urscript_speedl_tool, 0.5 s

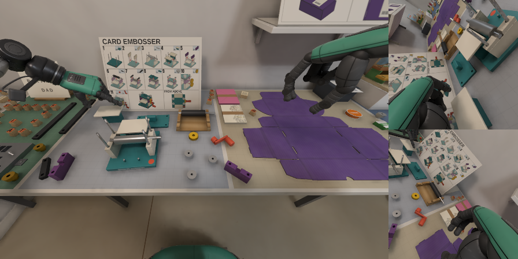R 227 154 231, 0 100 0, -49 0 87, 36, tips 15 21 124, 24 72 125, 6 72 125, -10 41 66, -21 39 60. L -349 296 416, -3 94 33, -100 0 -10, 70, tips 15 11 123, 15 -104 124, 6 -44 74, -10 -40 66, -22 -39 60. Base. Head 0 32. Camera 387, 0 72 69, 100 0 0

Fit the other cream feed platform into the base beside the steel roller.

speedl(in_tool([0.000, 0.000, 0.000, 0.00, 0.00, 0.00]), a=5) # right
rq_move(158) # right
set_thumb([0.000, 0.000, 0.000]) # right
set_index([0.000, 0.000, 0.000]) # right
set_middle([0.000, 0.000, 0.000]) # right
set_ring([0.000, 0.000, 0.000]) # right
set_little([0.000, 0.000, 0.000]) # right
speedl(in_tool([0.009, 0.000, 0.049, 0.00, 0.00, 0.01]), a=5) # left
rq_move(71) # left
set_thumb([0.000, 0.000, 0.000]) # left
set_index([0.000, 0.000, 0.000]) # left
set_middle([0.000, 0.000, 0.000]) # left
set_ring([0.000, 0.000, 0.000]) # left
set_little([0.000, 0.000, 0.000]) # left
set_base([0.000, 0.000, 0.000])
set_head([0.00, 0.00])
